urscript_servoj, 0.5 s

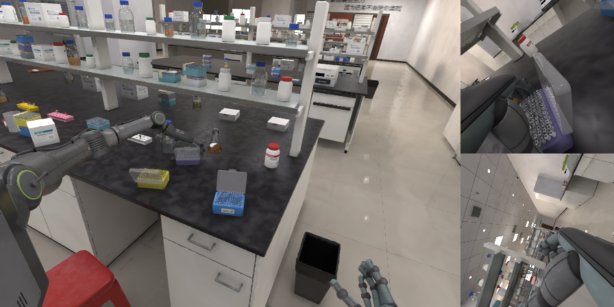R joints 51 7 37 125 -56 -4, 839 -13 115, -14 92 37, 99 16 0, 108, tips 18 -7 148, 25 118 149, 5 118 149, -15 119 145, -32 115 126. L joints 17 75 50 101 -60 -55, 574 852 35, 15 5 -99, -97 20 -14, 114, tips 18 23 141, 25 -133 143, 5 -134 144, -15 -135 139, -33 -127 120. Torso joints 602. Camera 388 -292 669, 31 83 -47, 95 -32 4
servoj([0.8841, 0.1179, 0.6512, 2.1752, -0.9779, -0.0682]) # right
rq_move(15) # right
set_thumb([0.018, -0.007, 0.148]) # right
set_index([0.025, 0.118, 0.149]) # right
set_middle([0.005, 0.118, 0.149]) # right
set_ring([-0.015, 0.119, 0.145]) # right
set_little([-0.032, 0.115, 0.126]) # right
servoj([0.2991, 1.3098, 0.8704, 1.7584, -1.0460, -0.9536]) # left
rq_move(0) # left
set_thumb([0.018, 0.023, 0.141]) # left
set_index([0.025, -0.133, 0.143]) # left
set_middle([0.005, -0.134, 0.144]) # left
set_ring([-0.015, -0.135, 0.139]) # left
set_little([-0.033, -0.127, 0.120]) # left
set_torso([0.602])

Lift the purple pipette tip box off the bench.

servoj([0.8852, 0.1176, 0.6486, 2.1764, -0.9788, -0.0701]) # right
rq_move(14) # right
set_index([0.025, 0.119, 0.149]) # right
set_ring([-0.015, 0.120, 0.145]) # right
set_little([-0.033, 0.119, 0.124]) # right
servoj([0.3048, 1.2965, 0.8561, 1.7504, -1.0421, -0.9671]) # left
rq_move(4) # left
set_thumb([0.018, 0.007, 0.149]) # left
set_index([0.025, -0.123, 0.148]) # left
set_middle([0.005, -0.126, 0.147]) # left
set_ring([-0.015, -0.122, 0.145]) # left
set_little([-0.033, -0.121, 0.124]) # left
